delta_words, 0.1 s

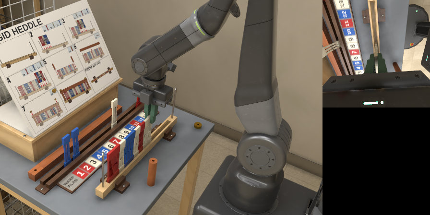R 28 666 882, 0 100 0, 86 0 -51, 7. Base. Camera 801, 5 58 81, 100 -9 0

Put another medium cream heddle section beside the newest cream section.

R down 1 tipaway 0 open 15 B500500500
